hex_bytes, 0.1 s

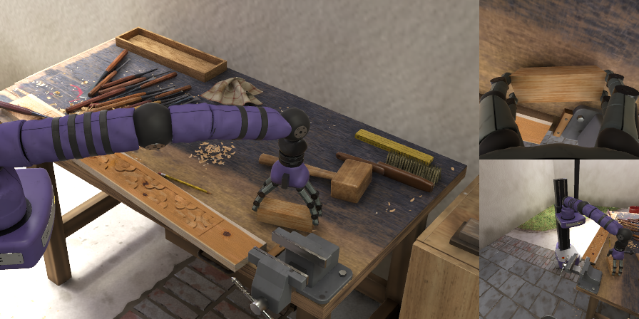R 129 1163 1431, 0 100 0, 94 0 -33, 126, tips 18 -79 143, 18 75 145, -18 75 145, -18 -78 144. Camera 1204, 0 58 82, 100 -1 0

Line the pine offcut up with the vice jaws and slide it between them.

7F57FD754800800800081800800800800800800800800800800800800
